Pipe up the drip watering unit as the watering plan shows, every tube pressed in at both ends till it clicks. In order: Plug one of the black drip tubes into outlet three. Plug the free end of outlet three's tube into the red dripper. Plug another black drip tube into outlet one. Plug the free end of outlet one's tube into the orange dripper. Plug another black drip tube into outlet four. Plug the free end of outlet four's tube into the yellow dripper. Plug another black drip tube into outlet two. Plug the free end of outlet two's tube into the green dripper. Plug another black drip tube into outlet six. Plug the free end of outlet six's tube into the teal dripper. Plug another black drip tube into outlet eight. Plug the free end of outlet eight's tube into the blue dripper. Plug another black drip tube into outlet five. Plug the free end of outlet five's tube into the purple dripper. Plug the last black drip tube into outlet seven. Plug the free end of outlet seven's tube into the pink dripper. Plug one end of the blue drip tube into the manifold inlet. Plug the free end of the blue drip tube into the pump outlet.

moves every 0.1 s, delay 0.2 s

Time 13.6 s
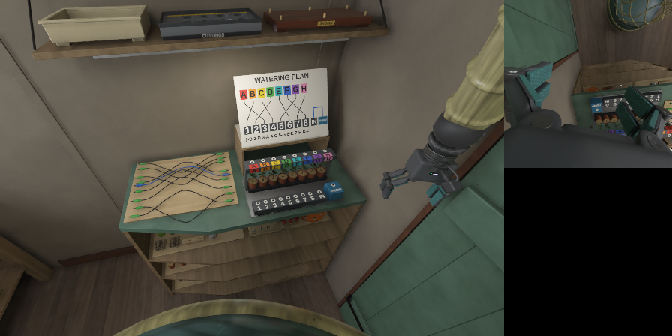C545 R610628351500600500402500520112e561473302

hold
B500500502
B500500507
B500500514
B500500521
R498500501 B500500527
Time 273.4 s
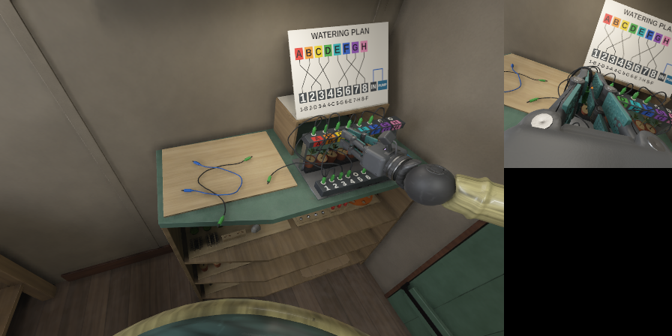C545 R574605382462515591592499538011e684579249

R528541503505508501500
R525538506504508501500
R521534512504507501500
R517529517504506501500
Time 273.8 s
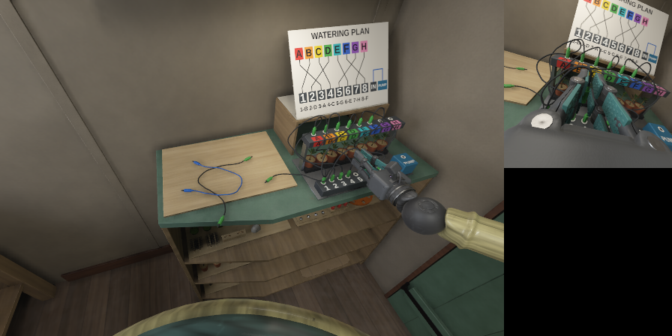C545 R589626383475506597597499525011e684589245

R513522521503506501500
R509516522502505501500
R505510517
R502506511501502500500
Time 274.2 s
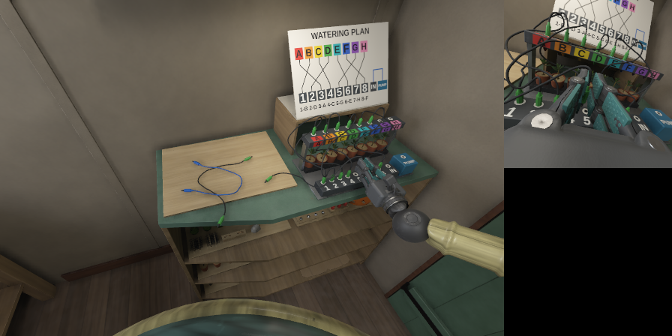C545 R595636392483501599599500517011e682595252

R501502505
hold
R499500500
hold
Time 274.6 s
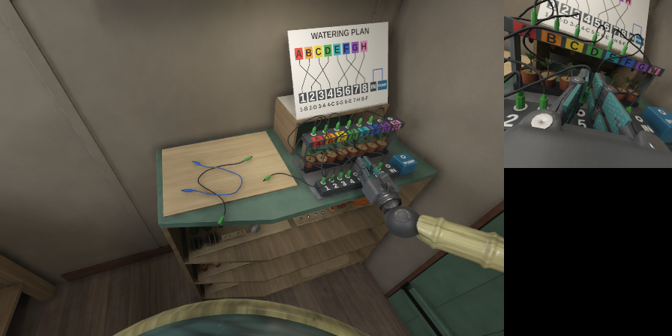C545 R596638395485500599599500515011e682597255

hold
hold
R500502500
R501505500
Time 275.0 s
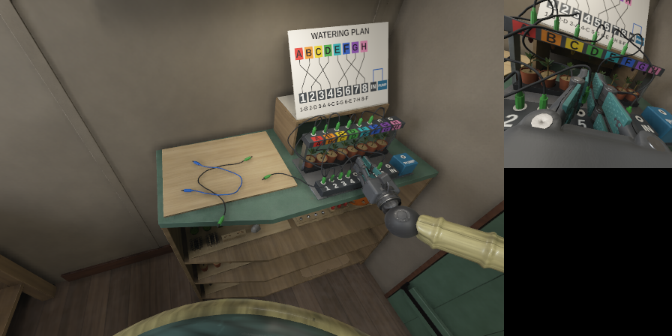C545 R596638395485500599599500515011e682597255

R501506500500499500500
R501506501
R501506501
R500506500
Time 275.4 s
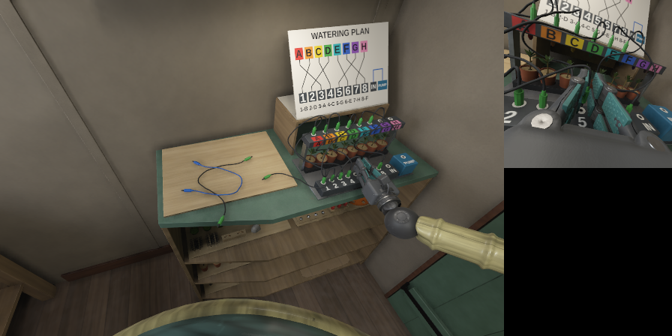C545 R596641395484500599599500516011e681598255

R499506500e499506500
R499505500
R499506499
R499508500
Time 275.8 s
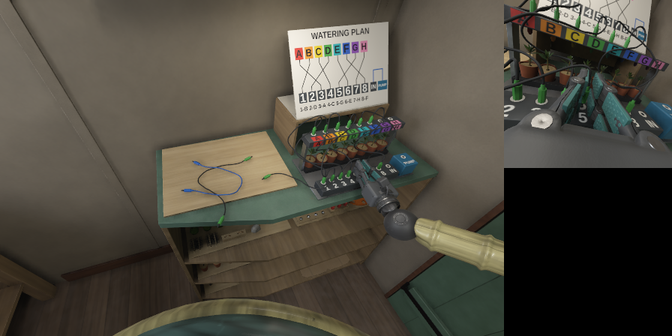C545 R597643395484499599599500516011e681599256

R499509500
R499509500
R499510500
R499510500498500501500
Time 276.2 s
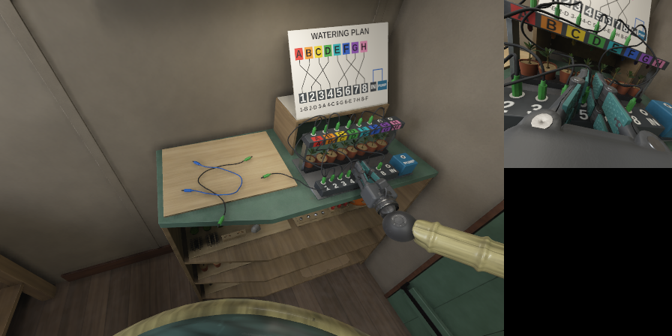C545 R597644395484499599599499516011e681600256

R499507500
hold
hold
R499502500
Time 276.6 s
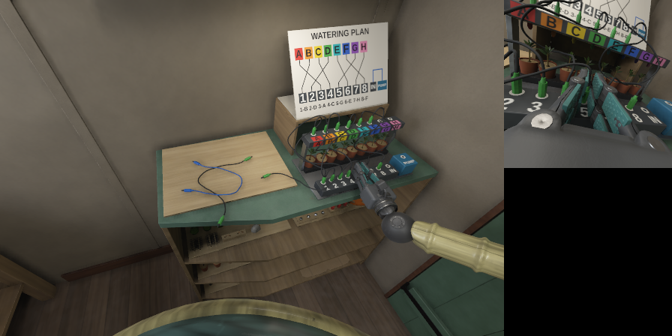C545 R597645395484498599599500516011e681601256

R498498499
hold
R498498499
hold
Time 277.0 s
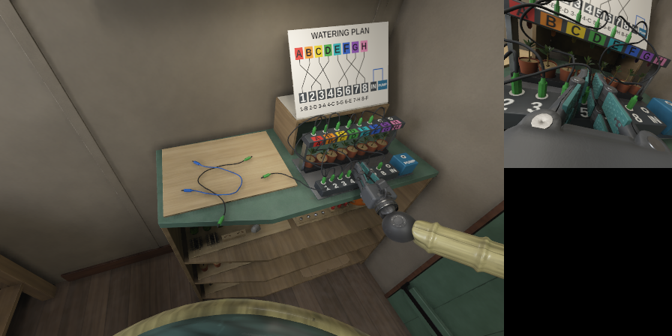C545 R597645395484500599599500516011e681600256

hold
R498498499500500500510
hold
R499499499
hold
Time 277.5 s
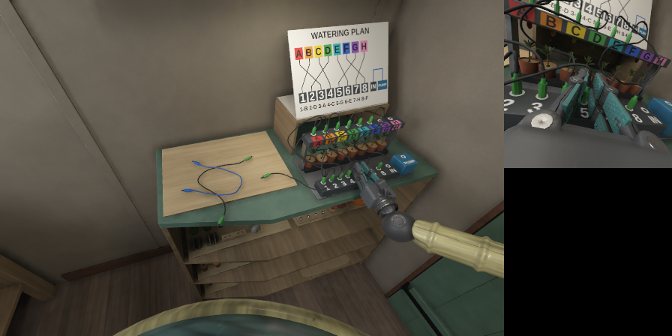C545 R596645395484500599599500516021e681600256

hold
hold
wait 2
R501498484496501502500
R501495470491503505500
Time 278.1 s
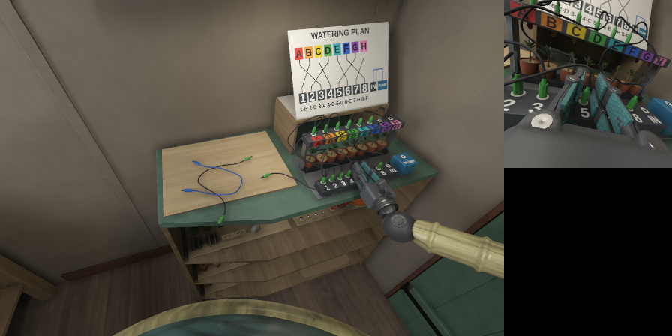C545 R597645395484500599599500516021e681600256

R492490469488505507500
R480487476486506508500
R471488483484507508500
R467487486483507508500
